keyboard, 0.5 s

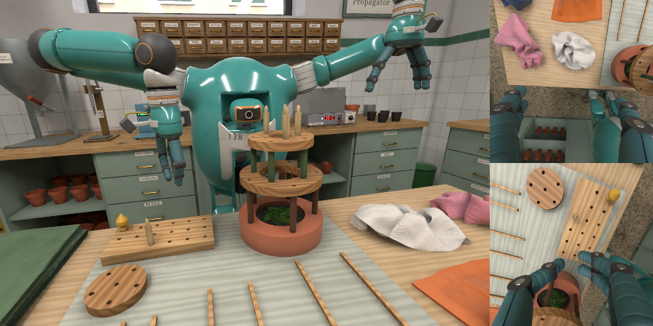R -156 168 465, 0 100 4, -52 -3 85, 19, tips 0 -19 146, 12 18 147, -12 17 146. L 380 3 611, 0 100 0, -98 0 -19, 126, tips 0 75 145, 12 -74 147, -12 -74 147. Base. Camera 1160, -1 30 95, 100 4 0

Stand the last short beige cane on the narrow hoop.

R> a62 f72 s23
